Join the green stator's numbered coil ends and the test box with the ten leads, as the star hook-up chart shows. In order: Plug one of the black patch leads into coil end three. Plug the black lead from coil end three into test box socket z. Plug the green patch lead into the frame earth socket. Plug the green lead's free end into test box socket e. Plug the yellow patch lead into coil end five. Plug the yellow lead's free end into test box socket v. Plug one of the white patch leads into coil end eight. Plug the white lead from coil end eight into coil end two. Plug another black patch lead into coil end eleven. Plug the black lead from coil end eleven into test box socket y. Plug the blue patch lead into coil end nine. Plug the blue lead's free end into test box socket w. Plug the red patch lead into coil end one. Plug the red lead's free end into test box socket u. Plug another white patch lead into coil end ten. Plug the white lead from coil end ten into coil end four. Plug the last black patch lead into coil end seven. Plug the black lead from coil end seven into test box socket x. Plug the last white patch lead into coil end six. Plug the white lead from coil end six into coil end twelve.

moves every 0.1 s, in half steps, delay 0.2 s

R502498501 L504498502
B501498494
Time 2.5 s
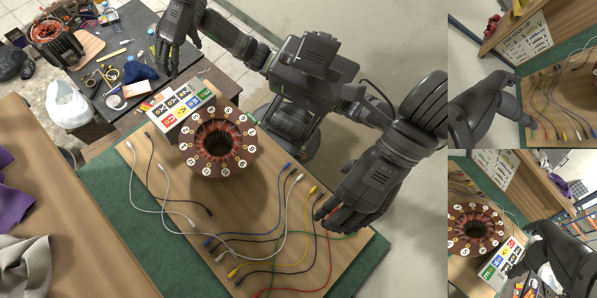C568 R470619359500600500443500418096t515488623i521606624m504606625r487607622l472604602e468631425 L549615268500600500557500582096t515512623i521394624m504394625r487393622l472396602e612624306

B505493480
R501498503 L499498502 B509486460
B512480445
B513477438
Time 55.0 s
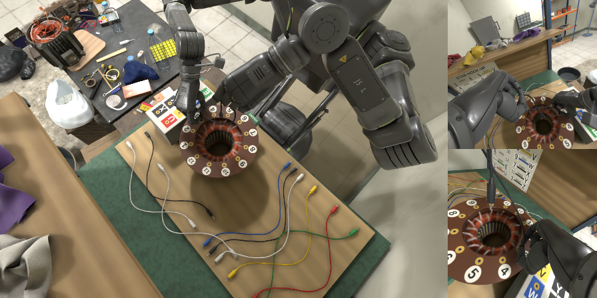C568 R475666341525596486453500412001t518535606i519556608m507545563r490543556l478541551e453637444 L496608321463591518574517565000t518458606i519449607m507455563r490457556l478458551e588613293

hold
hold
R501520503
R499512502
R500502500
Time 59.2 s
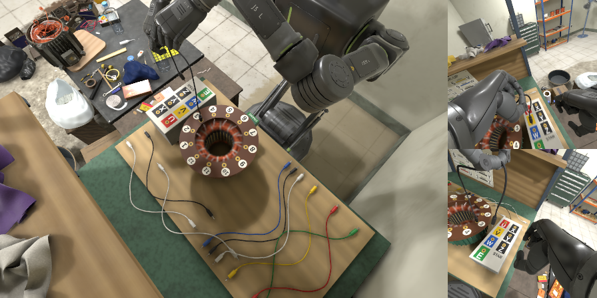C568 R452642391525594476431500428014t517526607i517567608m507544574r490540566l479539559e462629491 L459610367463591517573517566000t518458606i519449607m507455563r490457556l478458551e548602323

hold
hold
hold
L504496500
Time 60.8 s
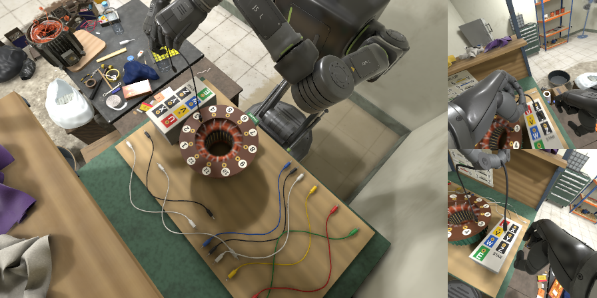C568 R451642390525594476431500428014t517526607i517567608m507544574r490540566l479539559e462629491 L459610366463591517573517566000t518458606i519449607m507455563r490457556l478458551e548602323

R498498486505486496500
R494498472508472493500
R491500461511464492500
R491500461513464493500
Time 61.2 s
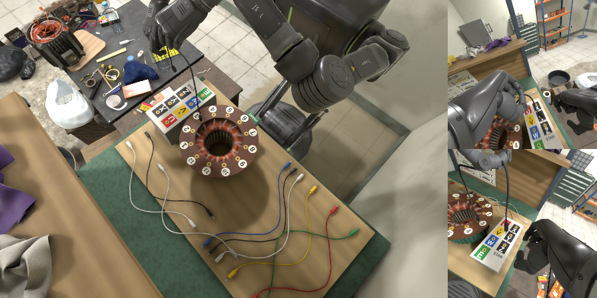C568 R451642389528594480436503424014t517526607i517567608m507543574r490540566l479539559e461629490 L459610367463591517573517566000t518458606i519449607m507455563r490457556l478458551e548602323

R491500461514464491500e476492429
R493500462513464493500
R493500462511464492500
R493500462511464492500
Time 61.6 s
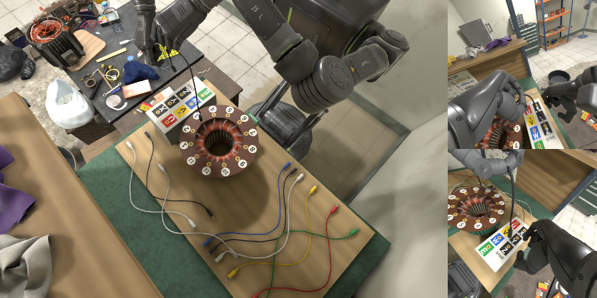C568 R449642381537593497458514410014t517526607i517567608m507544574r490540566l479539559e456628476 L459611366463591517573517566000t518458606i519449607m507455563r490457556l478458551e548602323

R493500462511464492500
R499502463513464493500
R518500469510472494500
R541498478506482497500t500501500i500499500
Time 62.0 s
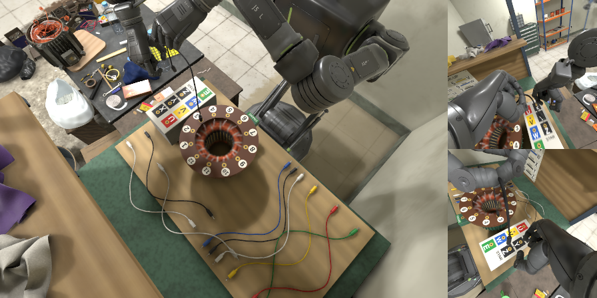C568 R447643374541590517486524404014t517526607i517567608m507544574r490540566l479539559e453627455 L459611366463591517573517566000t518458606i519449607m507455563r490457556l478458551e548602323

R550496490
R545498496
R528498499
R512498499
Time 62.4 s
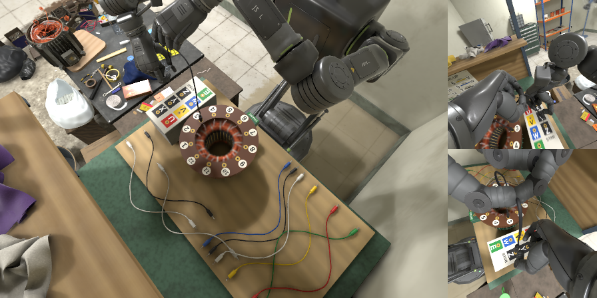C568 R454643371541588522495527404013t517527607i517567608m507543574r490540566l479539559e453627451 L459610366463591517573517566000t518458606i519449607m507455563r490457556l478458551e548602323

hold
hold
hold
hold
